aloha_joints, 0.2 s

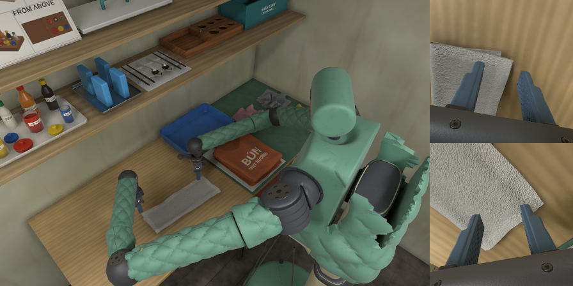R joints 50 30 -74 102 60 -91 22, 666 -21 93, -8 4 -100, 71 -70 -8, 44. L joints 62 50 -84 93 74 -80 -61, 767 328 100, -9 2 -100, 96 -25 -9, 40. Torso joints 872. Base. Camera -68 810 1440, 42 -57 -71, -80 -60 0
[1.086, 0.870, -1.464, 1.616, 1.288, -1.395, -1.067, 0.37, 0.872, 0.520, -1.295, 1.786, 1.047, -1.580, 0.379, 0.40, 0.872, 0.000, 0.000, 0.000]

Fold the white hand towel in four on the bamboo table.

[1.082, 0.843, -1.469, 1.589, 1.289, -1.407, -1.066, 0.32, 0.891, 0.539, -1.312, 1.776, 1.082, -1.565, 0.197, 0.34, 0.872, 0.000, 0.000, 0.000]
